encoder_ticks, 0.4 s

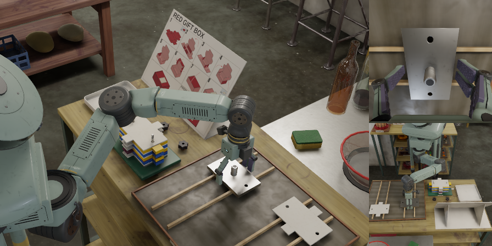R joints -55 108 84 87 72 96 -142, 763 88 35, 0 0 -100, 95 32 0, 103. Torso joints 557. Base. Camera 275 -860 1126, 24 72 -65, 95 -30 3
1418,3276,3005,3043,2867,3144,427,103,557,0,0,2048

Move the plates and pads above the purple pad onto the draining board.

1420,3287,2996,3033,2858,3155,431,103,557,0,0,2048
